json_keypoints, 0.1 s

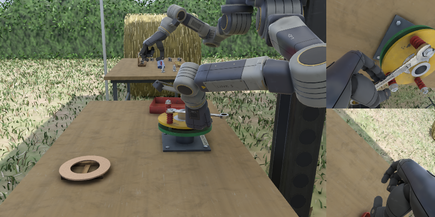R 429 -272 272, 0 0 -100, 98 18 0, 17, tips 17 24 107, 17 70 108, 6 43 74, -10 40 66, -21 39 59. L 268 110 147, -41 -89 -17, -10 -14 98, 15, tips 16 -26 124, 20 -56 124, 4 -56 124, -10 -37 59, -21 -37 54. Base. Camera 411 994 424, -2 -96 -28, -100 2 -1
{"right": {"points": [429.2, -271.2, 392.4, 410.7, -274.8, 272.5, 447.3, -268.3, 272.4], "thumb": [16.8, 24.4, 106.7], "index": [17.0, 69.7, 108.2], "middle": [5.9, 43.4, 74.2], "ring": [-9.9, 40.4, 65.7], "little": [-21.5, 39.1, 59.5]}, "left": {"points": [317.8, 217.1, 168.0, 266.5, 107.3, 164.9, 270.0, 112.3, 130.1], "thumb": [15.6, -25.8, 124.5], "index": [19.6, -56.3, 124.5], "middle": [4.4, -56.1, 123.6], "ring": [-9.8, -37.3, 59.0], "little": [-21.2, -37.3, 54.5]}, "base": [0.0, 0.0, 0.000]}

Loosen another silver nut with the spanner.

{"right": {"points": [429.1, -271.2, 392.5, 410.6, -274.7, 272.5, 447.3, -268.2, 272.4], "thumb": [16.6, 24.2, 106.4], "middle": [5.7, 43.3, 74.2], "ring": [-10.0, 40.4, 65.5], "little": [-21.1, 39.2, 59.4]}, "left": {"points": [317.8, 217.3, 168.2, 266.4, 107.3, 165.9, 270.0, 112.6, 129.5], "thumb": [15.6, -26.0, 124.4], "index": [20.3, -60.9, 124.4], "middle": [4.3, -54.3, 124.1], "ring": [-10.1, -36.7, 59.6], "little": [-20.6, -37.1, 54.8]}, "base": [0.1, 0.1, 0.000]}
